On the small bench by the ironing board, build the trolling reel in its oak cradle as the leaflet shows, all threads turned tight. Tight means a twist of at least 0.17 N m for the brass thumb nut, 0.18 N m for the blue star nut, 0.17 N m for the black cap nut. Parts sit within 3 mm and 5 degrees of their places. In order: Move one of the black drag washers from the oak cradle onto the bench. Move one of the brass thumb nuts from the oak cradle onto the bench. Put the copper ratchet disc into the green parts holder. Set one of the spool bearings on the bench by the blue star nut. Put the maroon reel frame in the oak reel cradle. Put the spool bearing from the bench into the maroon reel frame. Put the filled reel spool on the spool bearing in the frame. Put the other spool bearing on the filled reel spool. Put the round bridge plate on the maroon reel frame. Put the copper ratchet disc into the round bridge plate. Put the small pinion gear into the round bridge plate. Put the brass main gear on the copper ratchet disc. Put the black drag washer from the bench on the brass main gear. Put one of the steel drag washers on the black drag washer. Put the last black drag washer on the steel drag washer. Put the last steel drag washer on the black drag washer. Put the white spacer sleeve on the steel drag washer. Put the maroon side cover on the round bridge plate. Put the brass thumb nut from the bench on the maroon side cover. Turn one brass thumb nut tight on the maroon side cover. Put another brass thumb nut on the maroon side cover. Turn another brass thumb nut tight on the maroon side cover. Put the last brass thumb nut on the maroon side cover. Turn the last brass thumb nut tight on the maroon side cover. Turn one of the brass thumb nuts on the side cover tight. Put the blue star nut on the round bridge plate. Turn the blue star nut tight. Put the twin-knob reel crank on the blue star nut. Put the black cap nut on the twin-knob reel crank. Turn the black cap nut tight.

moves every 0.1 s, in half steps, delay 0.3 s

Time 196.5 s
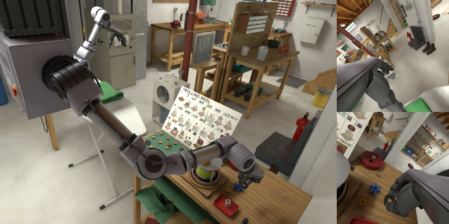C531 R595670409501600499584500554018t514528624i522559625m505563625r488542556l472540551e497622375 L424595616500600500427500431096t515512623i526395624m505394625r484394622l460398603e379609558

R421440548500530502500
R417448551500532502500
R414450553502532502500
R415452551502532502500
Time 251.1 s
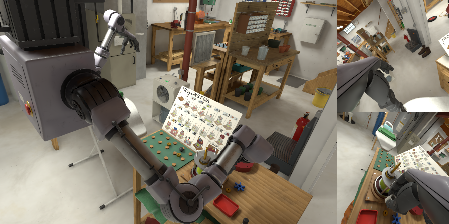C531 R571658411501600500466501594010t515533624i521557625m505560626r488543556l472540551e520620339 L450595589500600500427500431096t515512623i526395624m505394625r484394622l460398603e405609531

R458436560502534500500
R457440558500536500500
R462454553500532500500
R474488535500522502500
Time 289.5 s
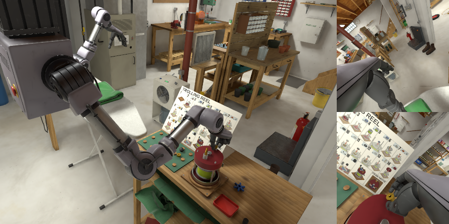C531 R570658448500600500572500569020t515530624i522567625m505564625r489540564l473537558e489635387 L425595616500600500427500432096t515512623i526395624m505394625r484394622l460398603e380609558

Rt501515496i499491498m500493498r500500497l500500497
Rt501511497i499494499m500495499
Rt501503499i500498499m500499499r500500501l500500501
Rt500499500i500501500m500501500
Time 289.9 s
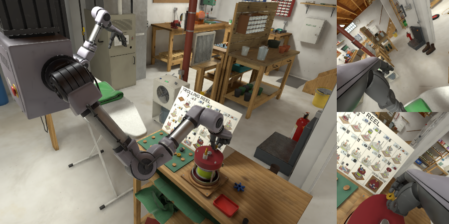C531 R570658448500600500572500569016t515533623i522566625m505563624r489540563l473537557e489635387 L425595616500600500427500432096t515512623i526395624m505394625r484394622l460398603e380609558

Ri500501500m500501500
Ri500501500m500501500
hold
Rt500498500i500499500m500499500r500500503l500500502
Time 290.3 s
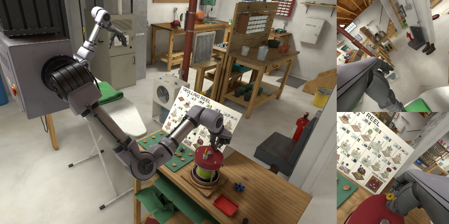C531 R570658448500600500572500569018t515532624i522566625m505564624r489540563l473537557e489635387 L425595616500600500427500432096t515512623i526395624m505394625r484394622l460398603e380609558

Ri500496501m500499501
hold
Rt501504500i500499500m500499500
Rt501512498i500497498m500496498r500500497l500500498
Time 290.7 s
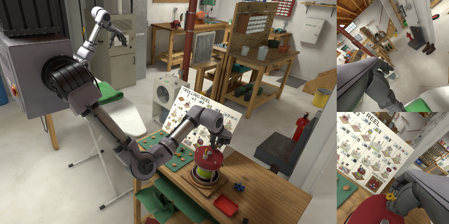C531 R570658448500600500572500569020t515530624i522567625m505564625r489540565l473537559e489635387 L425595616500600500427500432096t515512623i526395624m505394625r484394622l460398603e380609558

Rt502515496i500495497m500495497
Rt501511497m500496498l500500497
Rt501508498r500500497
Rt500505499i500495499m500498500r500500498
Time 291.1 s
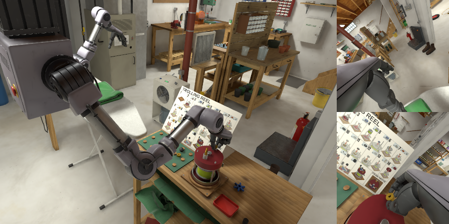C531 R570658448500600500572500569016t515532624i522565625m505562625r489540565l473537559e489635387 L425595616500600500427500432096t515512623i526395624m505394625r484394622l460398603e380609558

Rt500502500i500498500m500499500r500501500l500500501
Rt500501500i500501500m500501500r500500502
Rt500500499
Rt500500499i500502500m500502500
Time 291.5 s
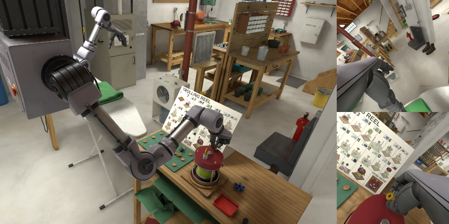C531 R570658448500600500572500569016t515532624i522565625m505561624r489540562l473537556e489635387 L425595616500600500427500432096t515512623i526395624m505394625r484394622l460398603e380609558

Rt500499500m500502500
hold
hold
Ri500499500m500500501r500500502l500500502
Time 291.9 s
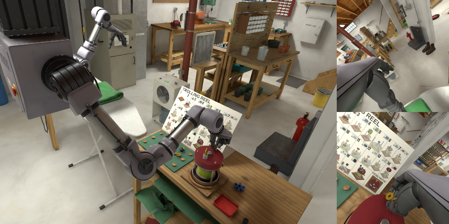C531 R570658448500600500572500569019t515531624i522567625m505563624r489540564l473537558e489635387 L425595616500600500427500432096t515512623i526395624m505394625r484394622l460398603e380609558

Ri500496500m500499501
hold
Rt500501500i500501500m500501500
Rt501508498i500499499m500498499l500500499
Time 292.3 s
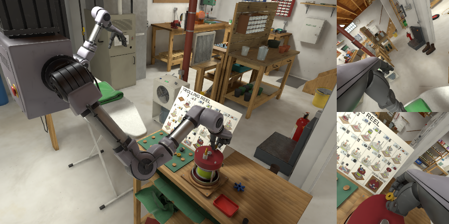C531 R570658448500600500572500569020t515530624i522567625m505564625r489540565l473537559e489635387 L425595616500600500427500432096t515512623i526395624m505394625r484394622l460398603e380609558

Rt501514496i500496499m500495498r500500497l500500497
Rt501514496i500494499m500494498
Rt501511497i499493499r500500497
Rt501507498i499494498m500498499l500500499
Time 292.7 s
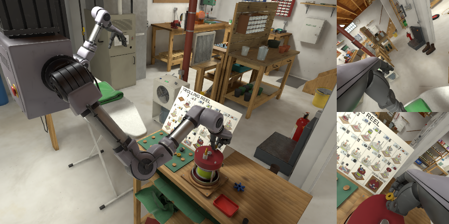C531 R570658448500600500572500569017t515532624i522566625m505563625r489540565l473537559e489635387 L425595616500600500427500432096t515512623i526395624m505394625r484394622l460398603e380609558

Rt500502500i500498500m500499500r500500501l500500501
Rt500499500i500501500m500501500
Rt500499500
Rt500499500i500501500m500502500
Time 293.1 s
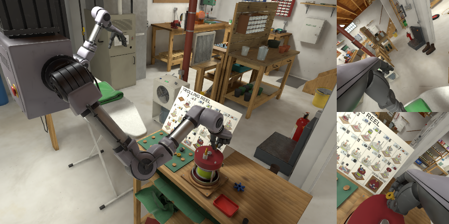C531 R570658448500600500572500569014t515535623i522567625m505561624r489540562l473537556e489635387 L425595616500600500427500432096t515512623i526395624m505394625r484394622l460398603e380609558

Rt500499500i500501500m500502500
hold
hold
Rt500497500m500502500r500500501
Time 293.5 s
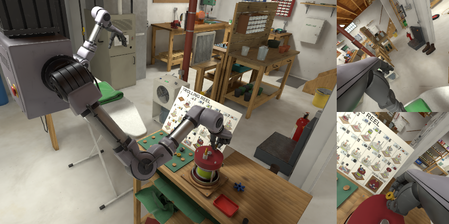C531 R570658448500600500572500569017t515533624i522569626m505562624r489541564l473537558e489635387 L425595616500600500427500432096t515512623i526395624m505394625r484394622l460398603e380609558

Rt500496501i500499500m500502501r500500502l500500501
Rt501499501i500497500m500500501l500500502
Ri499494500m500498501
Rt501506499i500496499m500498500
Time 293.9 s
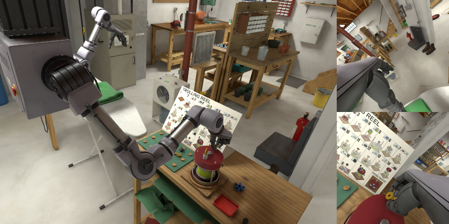C531 R570658448500600500572500569021t514531624i522569626m505564624r489540564l473537558e489635387 L425595616500600500427500432096t515512623i526395624m505394625r484394622l460398603e380609558

Rt500501500i500498500
Ri500498500
Ri500497500
Rt500498499i500498499m500502500
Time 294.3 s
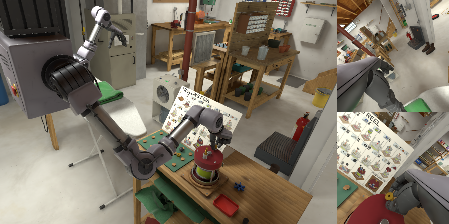C531 R570658448500600500572500569018t515531625i522565626m505563625r489541565l473537559e489635387 L425595616500600500427500432096t515512623i526395624m505394625r484394622l460398603e380609558

Rt500496499i500501499m500504500
Rt500496499
Ri500502500
Rt500499500
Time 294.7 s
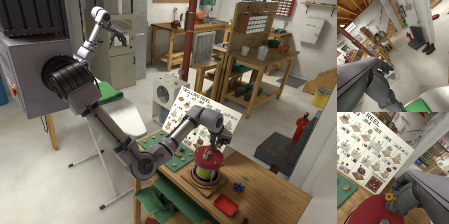C531 R570658448500600500572500569020t515529625i522564625m505564625r489541565l473537559e489635387 L425595616500600500427500432096t515512623i526395624m505394625r484394622l460398603e380609558

Rt500501500
Ri500499500m500499500
Rt500504500i500497500m500496500
hold
Rt500503500
Rt501505499i500497499m500498499
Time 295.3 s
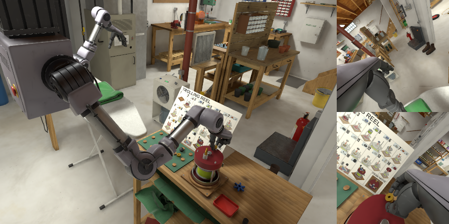C531 R570658448500600500572500569024t515527624i522566625m505566625r489541565l473537559e489635387 L425595616500600500427500432096t515512623i526395624m505394625r484394622l460398603e380609558

Rt501512497i500494498m500495498r500500497l500500498
Rt502517495i499491497m500493497
Rt501514496i499492498m500495498r500500497l500500497
Rt501510497i499493498m500497499
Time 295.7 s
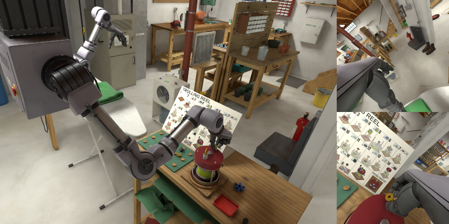C531 R570658448500600500572500569018t515530624i522564625m505562625r489541565l473537559e489635387 L425595616500600500427500432096t515512623i526395624m505394625r484394622l460398603e380609558

Rt501503499i500497499m500501500r500500501l500500501
Rt500499500i500500499m500502501
Rt500498500i500501500
Ri500501500m500502500
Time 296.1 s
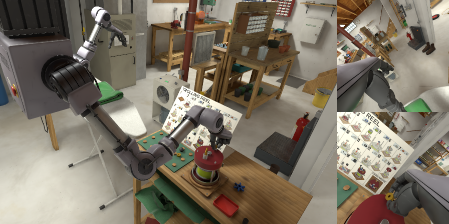C531 R570658448500600500572500569014t514532623i522564625m505559623r489541562l473537556e489635387 L425595616500600500427500432096t515512623i526395624m505394625r484394622l460398603e380609558

Rt500499500m500502500
hold
hold
Rt500499500i500501500m500501500
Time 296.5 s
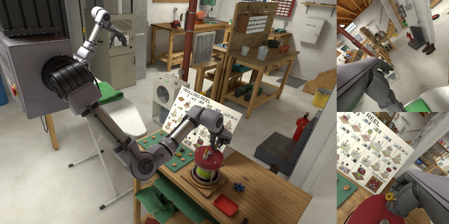C531 R570658448500600500572500569018t514530623i522566625m505561624r489541564l473537558e489635387 L425595616500600500427500432096t515512623i526395624m505394625r484394622l460398603e380609558

Rt500497500i500503500m500503500
Rm500504500
Rt501496501i500503500m500505501r500500501l500500501
Rm500504501r500500502
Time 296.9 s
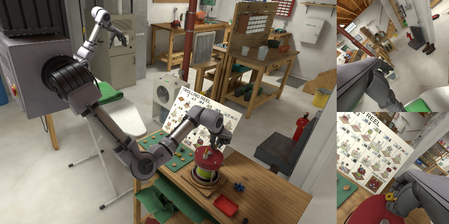C531 R570658448500600500572500569020t514529623i522566625m505563624r489541564l473537558e489635387 L425595616500600500427500432096t515512623i526395624m505394625r484394622l460398603e380609558

Rt501497501m500503501
hold
Rt500499500
Rm500501500
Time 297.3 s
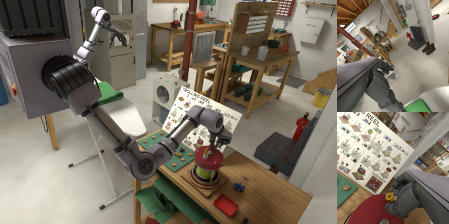C531 R570658448500600500572500569029t515525624i523570625m505569625r489541565l473537559e489635387 L425595616500600500427500432096t515512623i526395624m505394625r484394622l460398603e380609558

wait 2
R500500502495500495500t500499500i500501500m500501500
R498500502488500488500
R495502505481502483500
R493504505476502478500
R493504507473502474500
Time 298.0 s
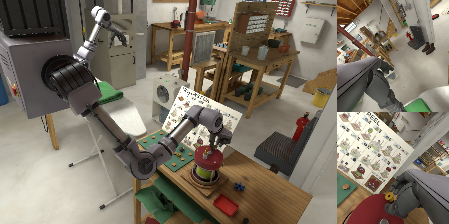C531 R570658448503600498572500569032t515524624i523570625m505570625r489541565l473537559e489635387 L425595616500600500427500432096t515512623i526395624m505394625r484394622l460398603e380609558

R495504507473502474500
R495502507473502474500
R495502507473500474500
R493504507471500474500
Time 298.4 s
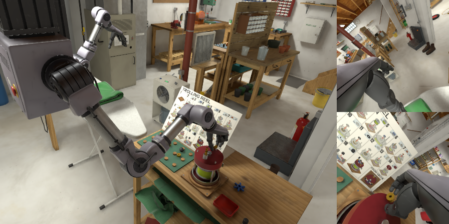C531 R569659448519596481573499568032t515523624i523571625m505571625r489541565l473537559e483641396 L425595616500600500427500432096t515512623i526395624m505394625r484394622l460398603e380609558

R495506505471502474500
R495506505473502474500
R495506505473502474500
R495506505473502474500
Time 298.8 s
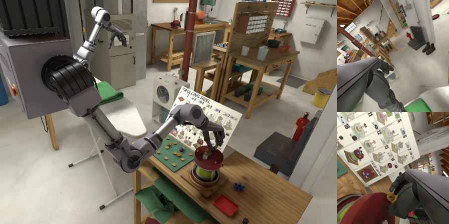C531 R569659449535586463573499568032t515523624i523571625m505571625r489541565l473537559e475646406 L425595616500600500427500432096t515512623i526395624m505394625r484394622l460398603e380609558

R495506505474502476500
R497504505478500479500
R499502504485500484500
hold
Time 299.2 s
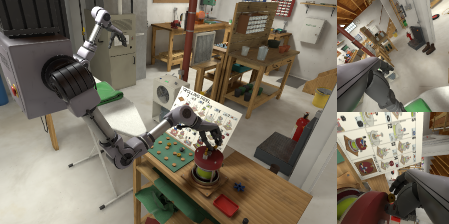C531 R568659449549570448574498567032t515523624i523571625m505571625r489541565l473537559e466649414 L425595616500600500427500432096t515512623i526395624m505394625r484394622l460398603e380609558

hold
R500500498498500500500
hold
R500502500500500500500
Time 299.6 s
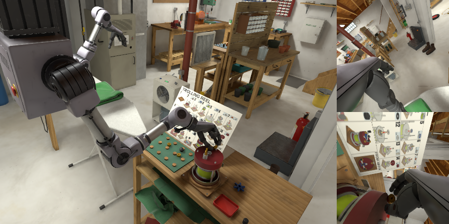C531 R568659450555560442574497567032t515523624i523571625m505571625r489541565l473537559e462650417 L425595616500600500427500432096t515512623i526395624m505394625r484394622l460398603e380609558

hold
hold
hold
Rt500504500i500497500m500497500
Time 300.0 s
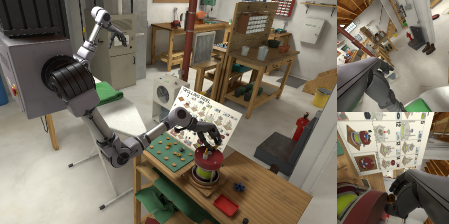C531 R568659450555560441574498567032t515523624i523571625m505571625r489541565l473537559e462650417 L425595616500600500427500432096t515512623i526395624m505394625r484394622l460398603e380609558

Rt500505500i500496500m500495500
Rt500505500
Rt500505500i500496500m500495500
Rt500504500i500496500m500495500
Rt500504500i500496500
Rt500502500i500496500m500498500
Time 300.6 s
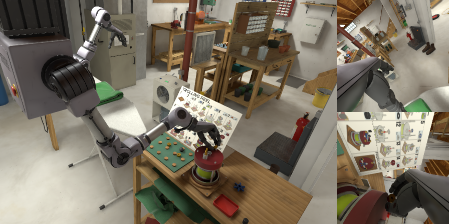C531 R568659450555560442574498567024t515528624i522567625m505566625r489541565l473537559e462650417 L425595616500600500427500432096t515512623i526395624m505394625r484394622l460398603e380609558

Rt500499500i500496500m500501500
Ri500498500
Rt501510497i500498499m500496498
Rt501518495i500495498m500492497r500500497l500500497
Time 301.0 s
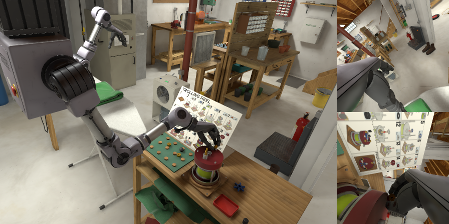C531 R568659450555560442574498567018t515530625i522563625m505563626r489541565l473537559e462650417 L425595616500600500427500432096t515512623i526395624m505394625r484394622l460398603e380609558

Rt501512497i500497499m500495498
Rt501511497i500494498m500494498r500500497
Rt501513496i499493498m500492497r500500497l500500498
Rt501514495l500500498
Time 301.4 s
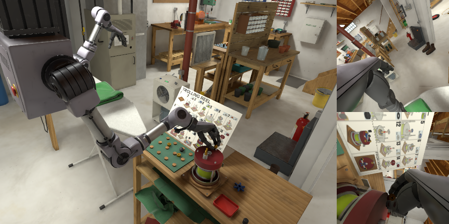C531 R568659450555560442574498567015t515532624i522562625m505563625r489541564l473538558e462650417 L425595616500600500427500432096t515512623i526395624m505394625r484394622l460398603e380609558

Rr500500497l500500498
Rt501515495r500501497l500501498
R498494502i499492497m500492497l500501498
R496484503r500501497l500501498
R497476505500498502500t501516495m500491497r500501498l500501498
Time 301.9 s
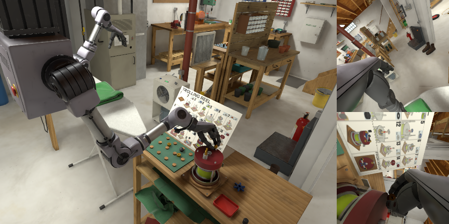C531 R568659450555560442574498567015t515532624i522562625m505563625r489541560l473537555e462650417 L425595616500600500427500432096t515512623i526395624m505394625r484394622l460398603e380609558

R495470505501494506500
R496474503500486510500
R499484496501478518500
R503492493502472522500t502517495i499492498m500491496r500501499l500501499
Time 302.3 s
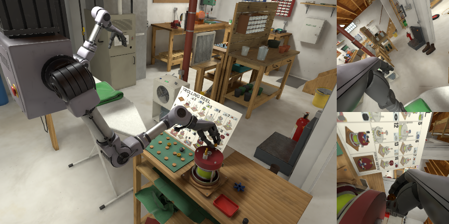C531 R568657450555560442574498567015t515532624i522562625m505563625r488542557l473539552e462650417 L425595616500600500427500432096t515512623i526395624m505394625r484394622l460398603e380609558

R503494495502470524500t502519493i499491497m500490495
R503496495502470524500t502520493i499490497m500489495
R503494493502470526500
R503496493500470526500m500490496
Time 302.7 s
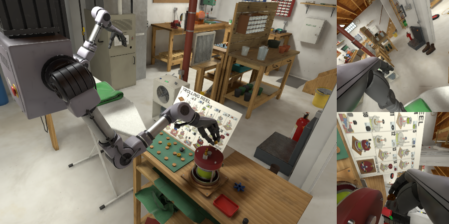C531 R567653450555567450563505577015t515532624i522562625m505562625r488543556l472539551e466649414 L425595616500600500427500432096t515512623i526395624m505394625r484394622l460398603e380609558

R505496495500470526500
R505496495502470524500
R505496493502470526500
R505496493502470526500
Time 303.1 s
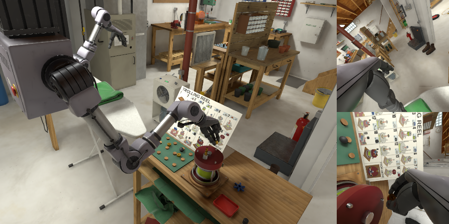C531 R568653450552577462543515589014t515533624i522562625m505562625r488543555l472540551e475646405 L425595616500600500427500432096t515512623i526395624m505394625r484394622l460398603e380609558

R505498495502470526500
R505496495502470526500
R507498495502472526500
R507496495502472526500
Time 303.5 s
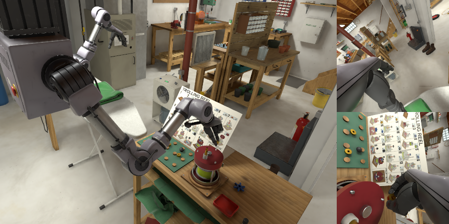C531 R568653449545585473520520596014t515533624i522562625m505562625r488543555l472540551e485639396 L425595616500600500427500432096t515512623i526395624m505394625r484394622l460398603e380609558

R505498495502470526500
R505496495502470526500
R505498495502470524500
R507498495502470524500
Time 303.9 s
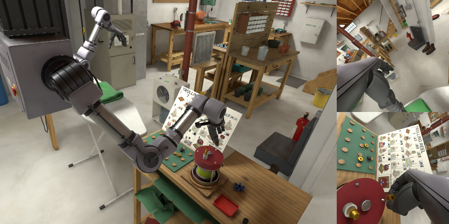C531 R569652448533593483495520598014t515533624i522562625m505562625r488543555l472540551e494631393 L425595616500600500427500432096t515512623i526395624m505394625r484394622l460398603e380609558

R508498497502470524500
R508498497500470526500
R508498497500470526500
R506498499501476520500
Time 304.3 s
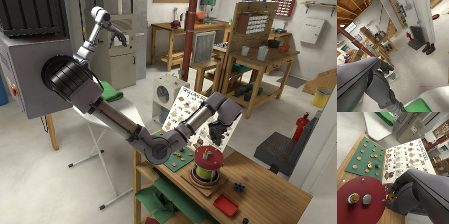C531 R570652447519598490471516594014t515533624i522562625m505562625r488543555l472540551e502624397 L425595616500600500427500432096t515512623i526395624m505394625r484394622l460398603e380609558

R502498500501480516500
R500498498500486510500
hold
R500500500
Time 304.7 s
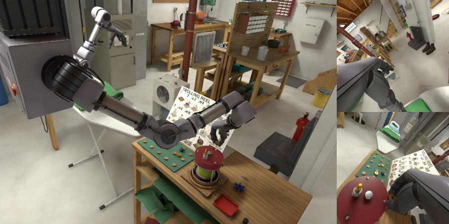C531 R571652447504600494450507586014t515533624i522562625m505562625r488543555l472540551e509614408 L425595616500600500427500432096t515512623i526395624m505394625r484394622l460398603e380610558

hold
hold
hold
hold
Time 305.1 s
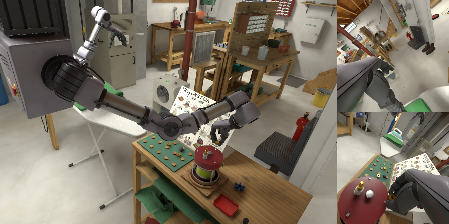C531 R570652447500600494444505583014t515533624i522562625m505562625r488543555l472540551e510610412 L425595616500600500427500432096t515512623i526395624m505394625r484394622l460398603e380609558

hold
R502510498506500501500
R501520496513500502500
R501526492514500502500
R501524494512502500500
R499520496
R500518500502500500500
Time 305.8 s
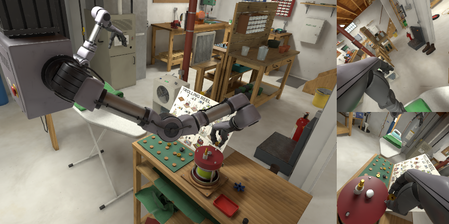C531 R571654447499600498444501583014t515533624i522562625m505562625r488543555l472540551e510611410 L425595616500600500427500432096t515512623i526395624m505394625r484394622l460398603e380609558

R500510502
hold
hold
hold
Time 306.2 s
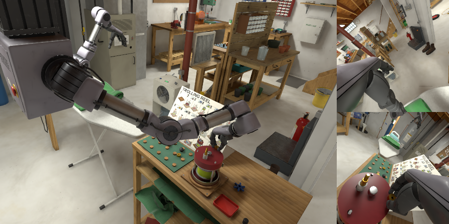C531 R571658446499600503445497583014t515533624i522562625m505562625r488543555l472540551e510612408 L425595616500600500427500432096t515512623i526395624m505394625r484394622l460398603e380609558

hold
R500504500500528500500
R500506500500558500500
R498506498500588500500
R498506500500604500500t502519494m500489496
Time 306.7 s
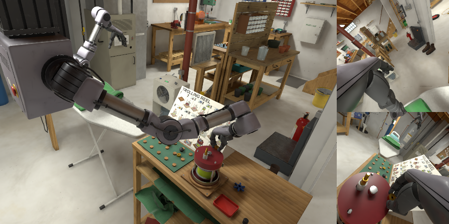C531 R571658446499600504446496584014t515532624i522562625m505562625r488543555l472540551e510612408 L425595616500600500427500432096t515512623i526395624m505394625r484394622l460398603e380609558

R496506501500612500500
R496506501502614500500
R496506501502614498500
R498506502500616498500
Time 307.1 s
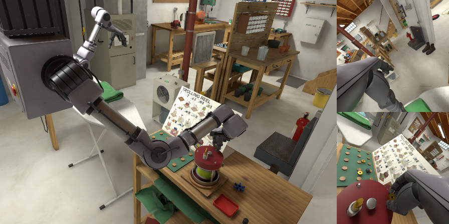C531 R570658446501600502507498600014t515533624i522562625m505562625r488543555l472540551e501623389 L425595616500600500427500432096t515512623i526395624m505394625r484394622l460398603e379609558

R498506502500616498500
R498506500500618498500
R498506500500618500500
R498506500498616500500
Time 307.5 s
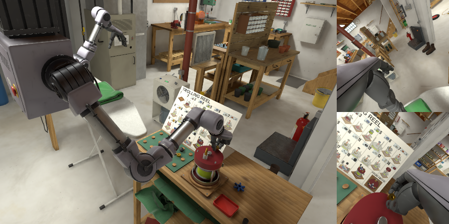C531 R570658447503600501577497564014t516532624i522562625m505561625r488543555l472540551e489634384 L425595616500600500427500432096t515512623i526395624m505394625r484394622l460398603e379609558

R498506500496616501500
R498506502496614501500
R498506500496596501500
R498504500496576501500t501515495i499492497m500492496
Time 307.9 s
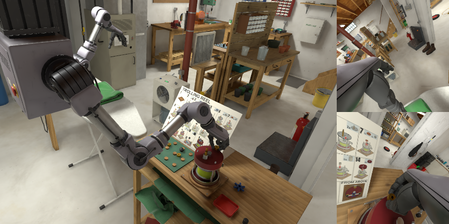C531 R571658447503600499599497485014t516532624i522562625m505561625r488543555l472540551e481642407 L425595616500600500427500432096t515512623i526395624m505394625r484394622l460398603e380610558

R496504501498546500500t500505499i500497499m500497499
Rt500499500i500501500m500501500
R496506499498504500500
Rt500499500i500501500
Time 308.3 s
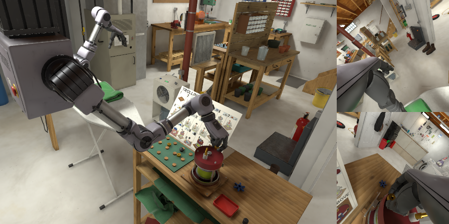C531 R571658447501600497572497430015t516532624i522562625m505562625r488543555l472540551e484637426 L425595616500600500427500432096t515512623i526395624m505394625r484394622l460398603e380610558

Rt500499500m500501500
Rt500497500i500502500m500503500
Ri500502500m500503500
hold
